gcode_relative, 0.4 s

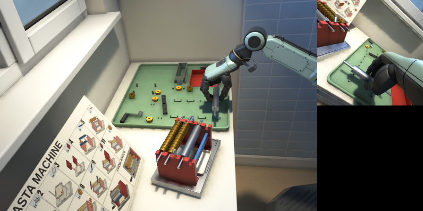R 451 275 75, 1 1 -100, 71 70 2, 19, tips 19 38 148, 31 75 150, 8 76 150, -13 51 67. Base. Camera -211 913 720, 70 -40 -59, -56 -82 -11

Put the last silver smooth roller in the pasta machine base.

G91 G1 X-39.6 Y50.9 Z54.6 A5.7 B-7.4 C-3.0 S4.1
